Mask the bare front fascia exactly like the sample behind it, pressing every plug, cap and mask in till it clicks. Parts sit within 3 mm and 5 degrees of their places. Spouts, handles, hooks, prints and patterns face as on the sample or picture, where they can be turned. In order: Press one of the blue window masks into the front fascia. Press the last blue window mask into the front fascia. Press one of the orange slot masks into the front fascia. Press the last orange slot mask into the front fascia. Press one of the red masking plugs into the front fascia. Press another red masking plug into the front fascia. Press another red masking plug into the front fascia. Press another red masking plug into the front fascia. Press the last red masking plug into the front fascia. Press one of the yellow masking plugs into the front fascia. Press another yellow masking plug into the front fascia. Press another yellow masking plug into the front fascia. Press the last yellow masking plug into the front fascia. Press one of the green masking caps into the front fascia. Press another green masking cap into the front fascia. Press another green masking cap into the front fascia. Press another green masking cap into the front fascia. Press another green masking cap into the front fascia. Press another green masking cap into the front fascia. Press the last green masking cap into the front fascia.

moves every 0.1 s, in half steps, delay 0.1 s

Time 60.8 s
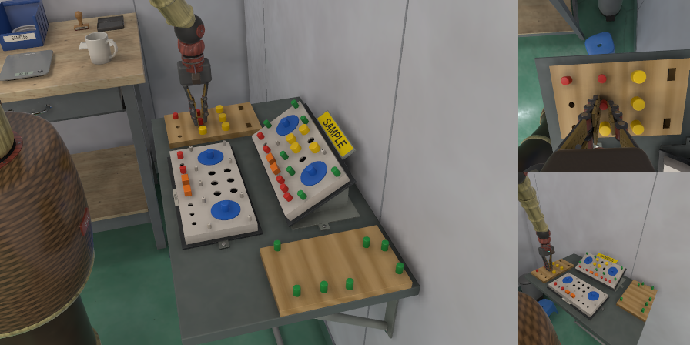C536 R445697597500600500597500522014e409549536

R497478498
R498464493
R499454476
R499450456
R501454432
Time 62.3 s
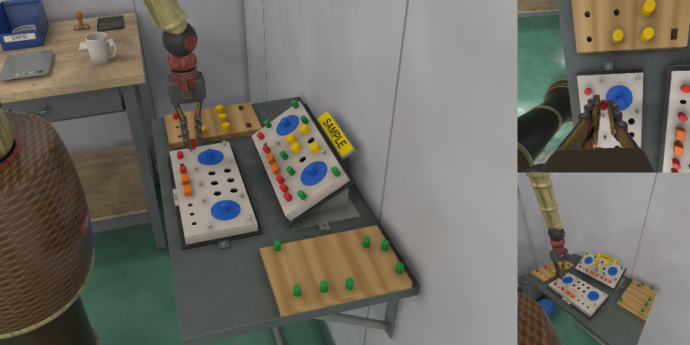C536 R447683545500600501597500522014e414521509

R502496394
R501496396
R502498397
R502502397
R503506400
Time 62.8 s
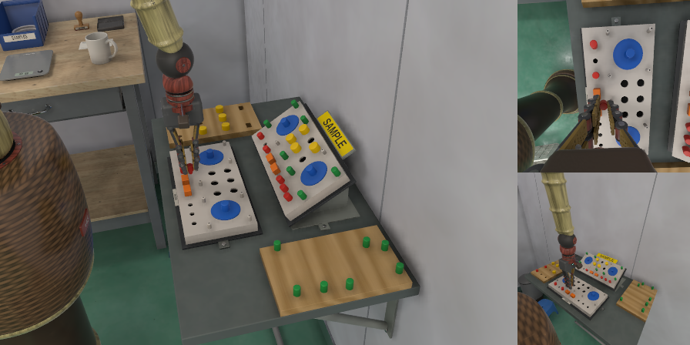C536 R448683514500600501597500522014e418516494

R501512414
R499520433
R498524460
R498524483
R501512496
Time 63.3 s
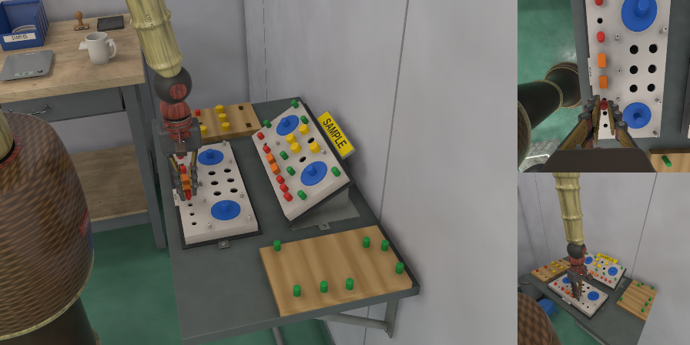C536 R449689496500600500597500522014e424518484

hold
R497496498
hold
hold
hold
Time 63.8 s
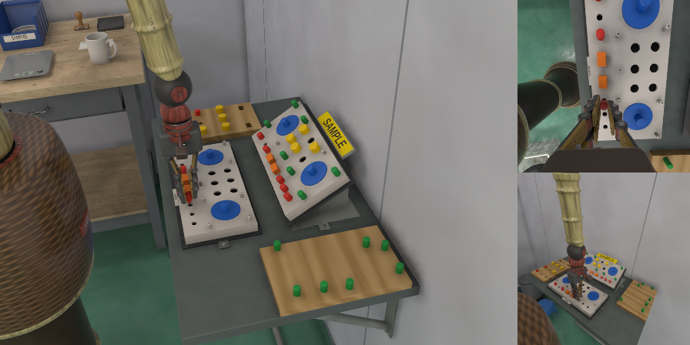C536 R449690496500600500597500522014e425519484

R501502498
R500508497
R500512497
R498516499
R498522499
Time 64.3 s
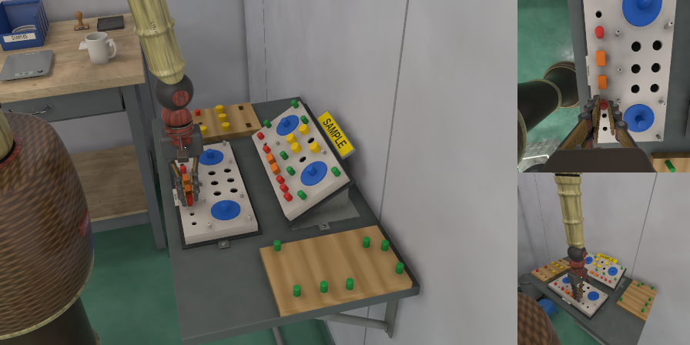C536 R449692496500600500597500522014e427521485

R498528499
R498526499
R498518499
R498506499
R498496499
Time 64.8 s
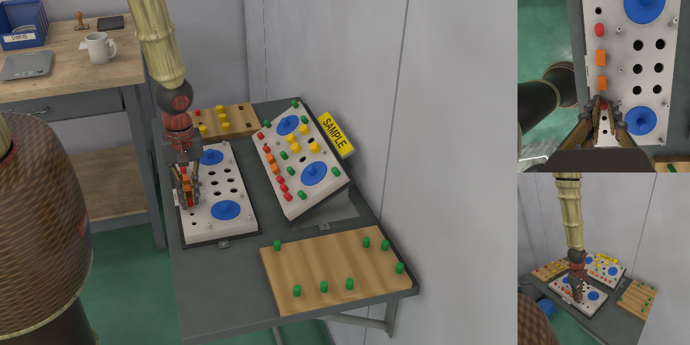C536 R449694496500600500597500522014e428524486

R498494499
hold
hold
R498494499501500498513
hold
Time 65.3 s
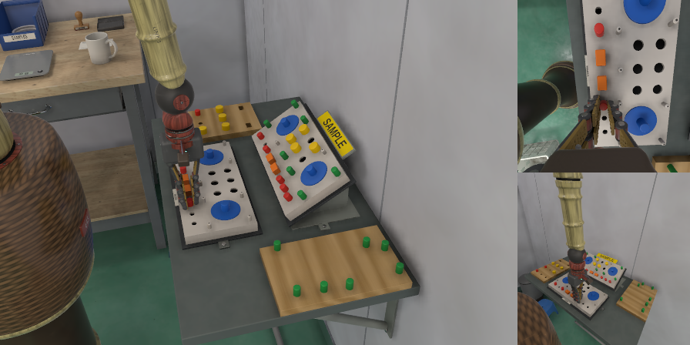C536 R449694496500600500597500522014e428523485

hold
hold
hold
hold
R497488498
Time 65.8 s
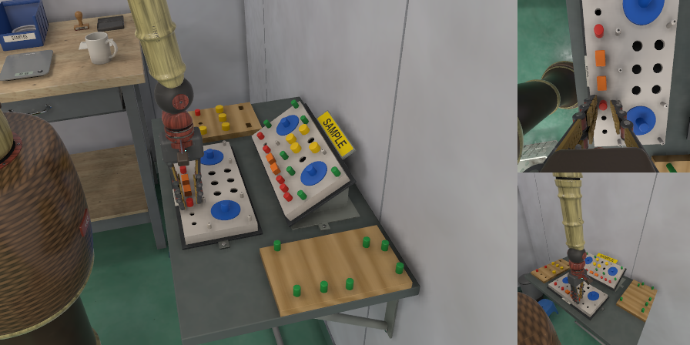C536 R449694496500600500597500522027e428523485

R498470499
R496460515
R489462540500502500500
R481472566
R479480591500504500500
